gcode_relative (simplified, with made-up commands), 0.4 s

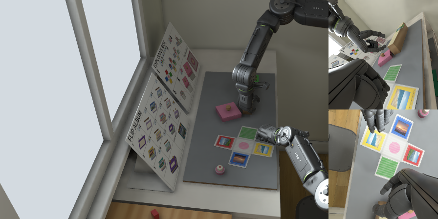R 443 -113 877, -38 -68 -63, 33 54 -78, 14, tips 12 21 105, 13 57 105, 6 37 62, -8 34 55, -18 32 50. L 392 36 828, 19 -24 -95, -63 71 -30, 0, tips 17 -37 67, 15 -41 105, 5 -37 63, -9 -34 55, -19 -32 50. Base. Camera 391 1156 1901, 26 -73 -63, -96 -25 -10

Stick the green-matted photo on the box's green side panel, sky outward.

T1 G91 G1 X-5.9 Y-50.0 Z0.8 A-0.7 B-0.1 C25.4 S13.5
T2 G91 G1 X-0.7 Y-11.1 Z2.9 A7.5 B6.8 C7.1 S0.0
